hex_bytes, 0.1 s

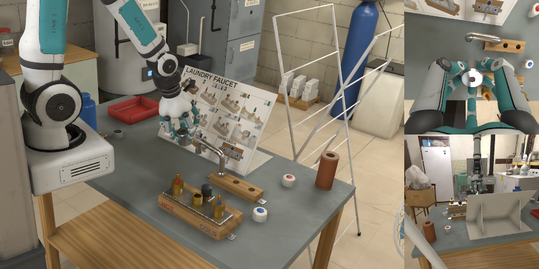R -21 574 1142, 26 94 21, 7 20 -98, 40, tips 0 -27 146, 27 -9 147, 17 23 146, -16 23 146, -26 -9 147. Base. Camera 1609, 3 45 89, 100 -6 0

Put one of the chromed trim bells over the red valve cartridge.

7FE90B7BF7A07A188DD69800800800800800800800800800800800800800800800800800800
